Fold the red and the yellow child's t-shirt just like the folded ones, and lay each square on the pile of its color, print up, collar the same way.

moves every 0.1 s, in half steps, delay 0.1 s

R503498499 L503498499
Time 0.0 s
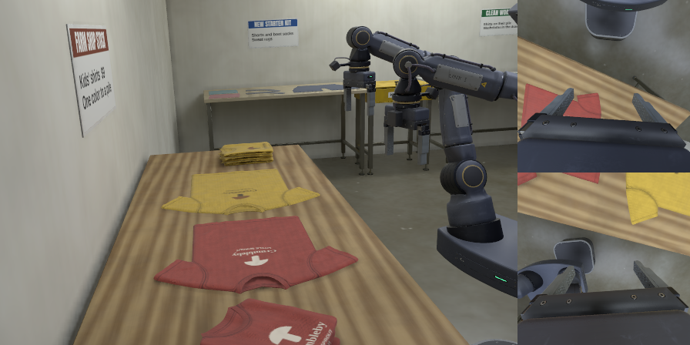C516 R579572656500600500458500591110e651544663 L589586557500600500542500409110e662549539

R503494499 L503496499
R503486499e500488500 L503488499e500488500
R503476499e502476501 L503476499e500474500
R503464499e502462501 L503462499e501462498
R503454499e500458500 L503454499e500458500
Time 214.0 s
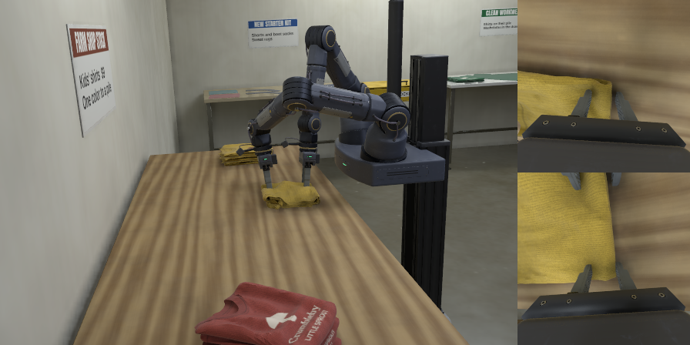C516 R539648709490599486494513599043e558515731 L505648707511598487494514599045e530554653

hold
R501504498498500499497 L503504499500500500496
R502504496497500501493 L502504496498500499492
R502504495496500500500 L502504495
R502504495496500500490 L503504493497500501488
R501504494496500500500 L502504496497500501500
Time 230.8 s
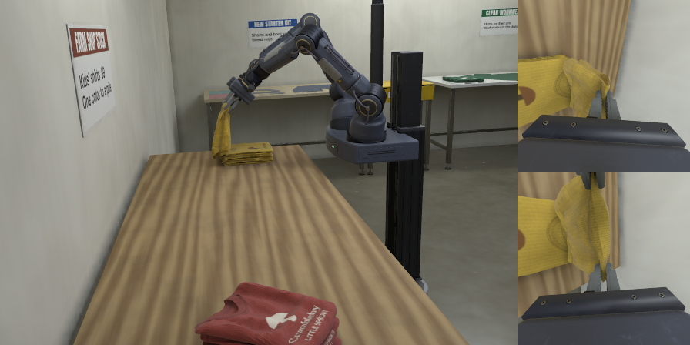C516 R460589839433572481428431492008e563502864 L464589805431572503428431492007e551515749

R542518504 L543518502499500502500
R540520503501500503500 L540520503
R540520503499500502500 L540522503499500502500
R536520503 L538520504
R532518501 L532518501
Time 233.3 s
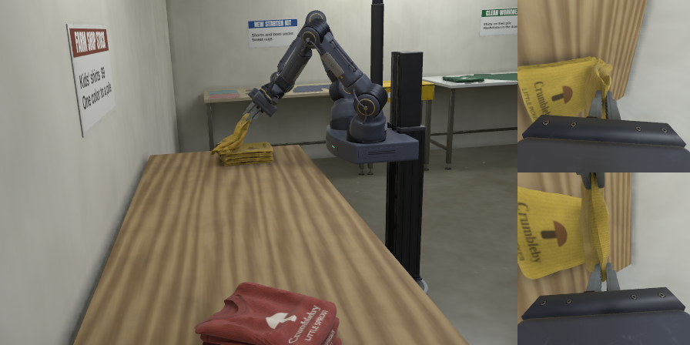C516 R482602842431570482430429492008e569499866 L486603808428570502430429492007e556510754

R532524501 L530522502
R530524502501500503500e492506507 L530524502501500503500
R530524502e490508507 L530524502
R530524502e487508505 L530524502
R528524502e484506502 L528524502
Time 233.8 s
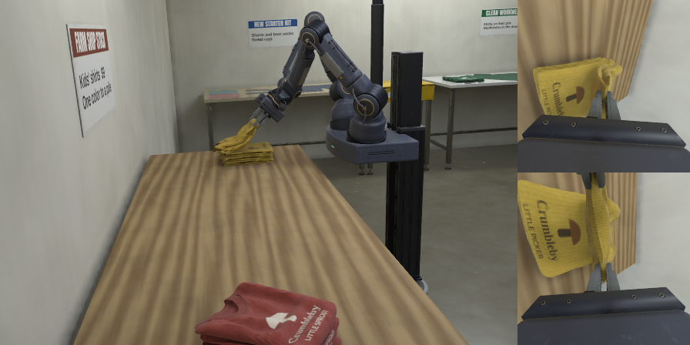C516 R490609843430569482431428492008e568500868 L493609809427569503431428492007e556511758

R526526501499500502500e480508500 L526526501499498502500
R526528501e477510498 L526528501
R525526503 L526528501499500502500
R525526503 L526528501
R526528501501500503500 L526530501
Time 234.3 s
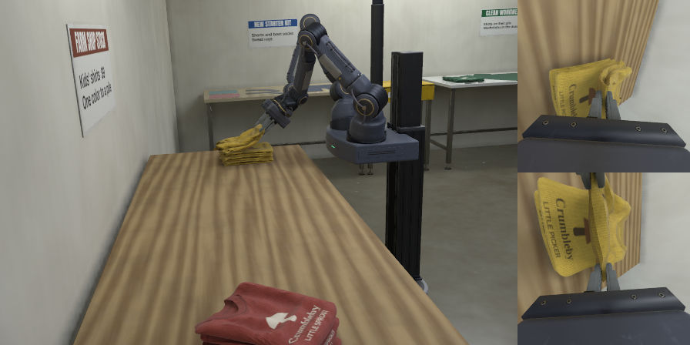C516 R496616843429568481432427493008e563503868 L500616810427568502432427492007e555513762

R523530502 L523528502501500503500
R522530501 L522530501
R522530501499500502500 L522530501
R522530501 L520530500499500502500
R520532500 L520530500
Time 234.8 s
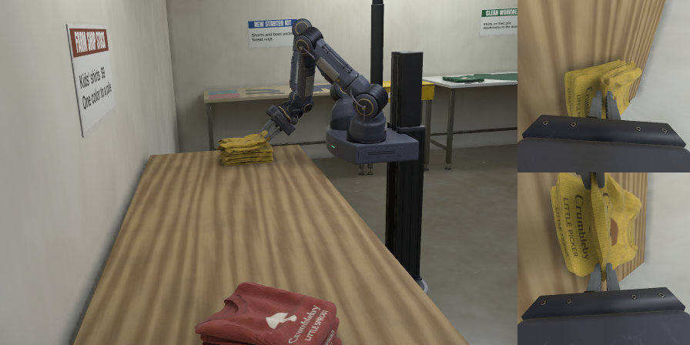C516 R501624844428567481433426493008e554507867 L505624810426567502433426492007e551518767

R515530500 L515528500
R513526499 L513526499
R509518500 L509520500
R507514499 L507514499
L505506498
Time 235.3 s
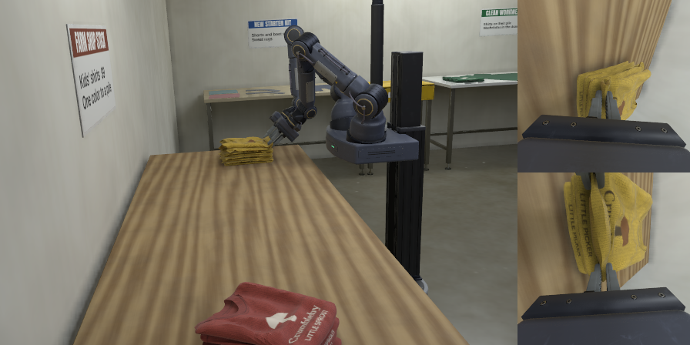C516 R504631844428566481434426493008e544515867 L508631811425567502434426492007e548523773

hold
hold
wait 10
R500500500500500500509 L499500497500500500505
R498500499500500500510 L499500497500500500508
R496500498501500498507 L499500497
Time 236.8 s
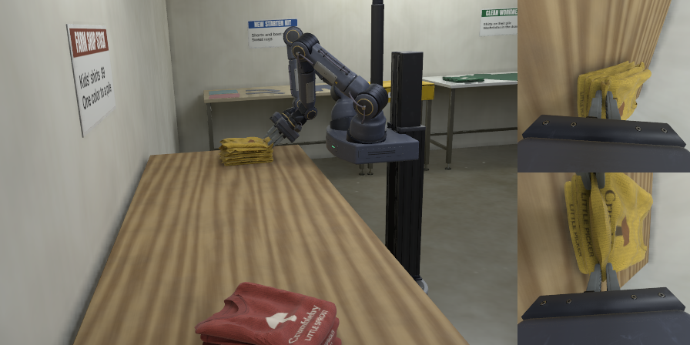C516 R504631844427566481434425493008e544515867 L508631811425566502434425493007e548523773

R498498499501500498514 L499498497501500498515
R501496498 L501498498
R503494499 L503496499
hold
R501496498
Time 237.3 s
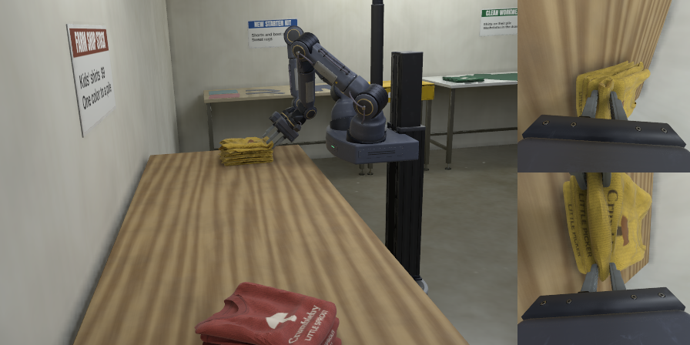C516 R504631844428567481433426493022e544514867 L508631810426567502433426492022e548523772

hold
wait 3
R513494499 L513496499
R526488501500500500503 L526490501500500500503
R542478504502500496500 L540478503500500496500
R549470504502500490506 L549468504502500490507
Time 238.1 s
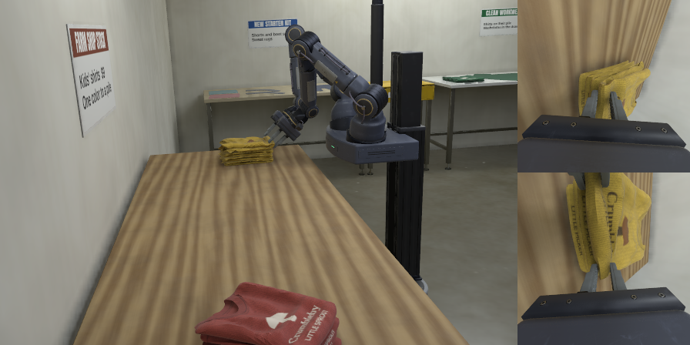C516 R508629845429567481433427493026e548512867 L512629811426568502432427493022e551520772

R544454504504498482500 L544454504502500481500
R533444504504500476505 L534444502503498475504
R523446502504500476500 L522446501504500476500
R513456499503500479500 L513456499502500481500
R508462501502500481500 L506462501501500483500
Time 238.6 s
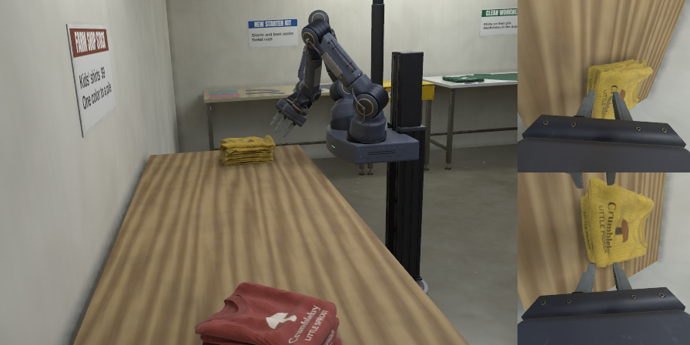C516 R516617846442580483421440490033e577498870 L520617812440580503420440491033e559509760

R507466499500500485505 L506466501502500486505
R506470496501500487500 L504470500503500488500
R504476495502500490500 L503476497502500490500
R502478496501500492500 L503478499501500492500
R503480499500500491500 L503480499501500492500
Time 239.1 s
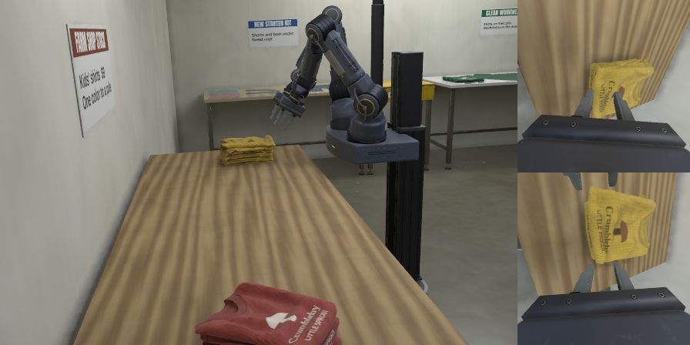C516 R516610846450585484415449490038e587495867 L520610812448585505415449490038e561507753

R503478499500500491500 L504480500500500491500
R503478499501500492500e520494480 L503478499500500491500
R503472499503500488504e520494476 L501472498500500489504
R501460498503500484500e522494475 L499460497503500484500
R496454498504500482506e519494478 L497456497504500482506
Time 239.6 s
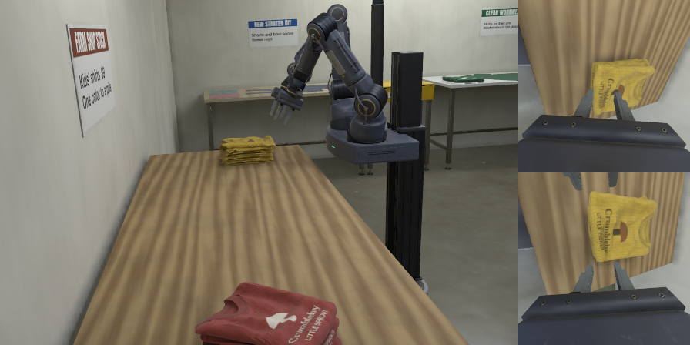C516 R517604846459590485410457490038e593494863 L520604812456590505410457490038e562506748

R496462498502500486500e510496483 L496464498503500484500
R500476500502500490500 L498478499500500489500
R503490499 L502490501
hold
hold
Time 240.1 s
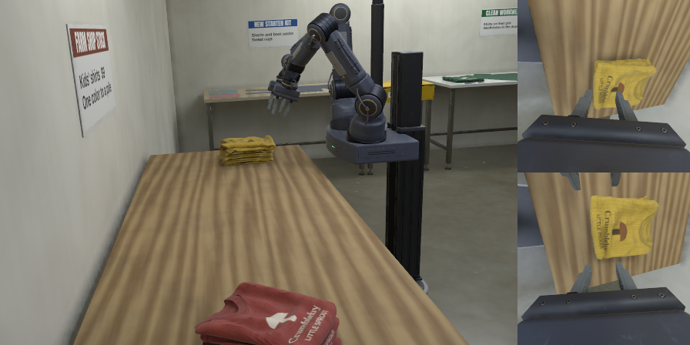C516 R516597846467594486407466489044e595493859 L520597812465594506407466489044e562506742

hold
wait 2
R504496500498500499505 L505496498500500500506
R511492500499500497517 L510492498501500498517
R516486503 L515488500502500496500
R521484503502500496533 L520486500502500496533
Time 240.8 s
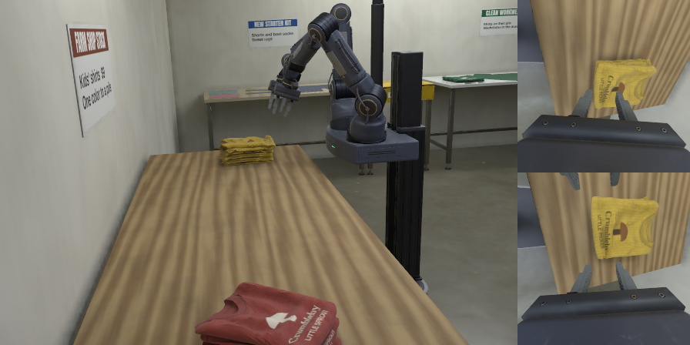C516 R517596846468594486406467489054e597493859 L521596812466594507406467489045e563506742

R523482502501500494500 L524482500501500494500
R527480503501500492525 L527480499501500494534
R527478503501500494500 L527478499501500494500
R527478503501500494513 L529478500501500494517
R524480504501500494500 L527480499501500494500
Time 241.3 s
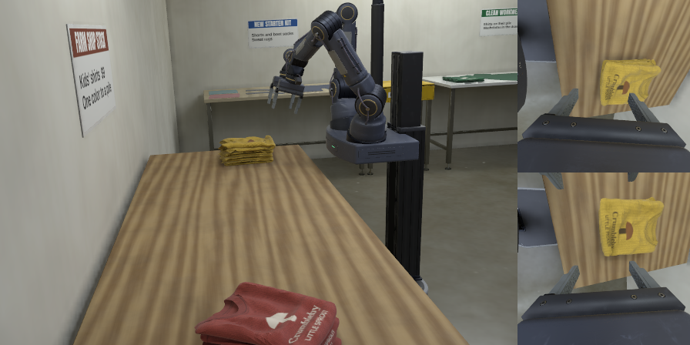C516 R523592847473595486405472489100e603492855 L527592812471595507405472489100e565504740

R522484505502500495506 L522484501501500494505
R518488504502500496500 L518488499
R513490499 L512490499501500498500
R509494500499500497500 L509494500501500498500
hold
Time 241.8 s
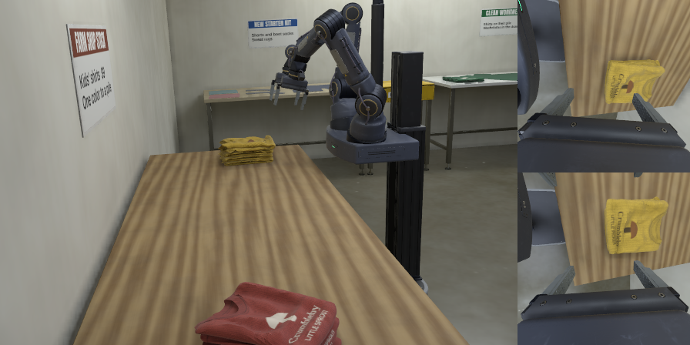C516 R527589848477596487404475489110e608493849 L531589812475596508404476489110e567503738

L502500501
hold
hold
hold
hold
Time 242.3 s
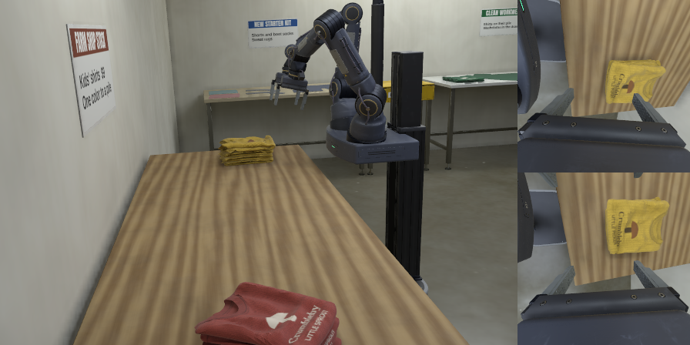C516 R527589848477596487404476489110e608492850 L531589812475597508404476489110e567503738

hold
hold
hold
hold
hold
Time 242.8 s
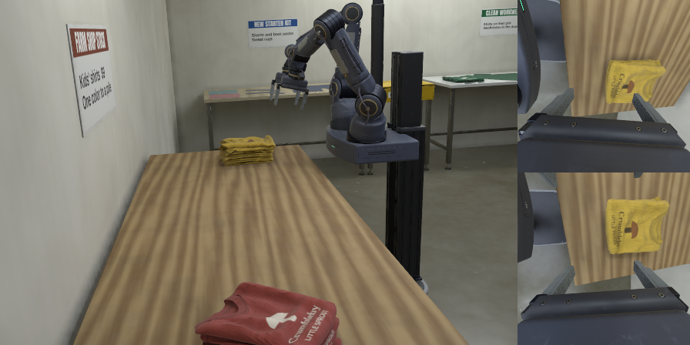C516 R527589848477596487404476489110e608492850 L531589812475597508404476489110e567503738

done
